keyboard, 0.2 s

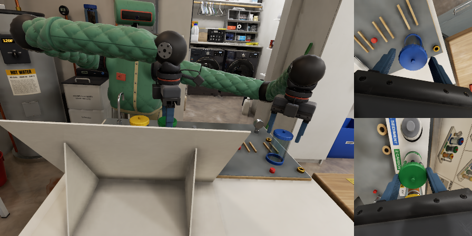R -15 256 513, 0 100 0, 22 0 -98, 57. L 373 292 539, 0 100 0, 78 0 -62, 74. Base. Camera 1314, 3 43 90, 100 -6 0

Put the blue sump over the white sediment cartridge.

R> e24 x10 L> f1 x40
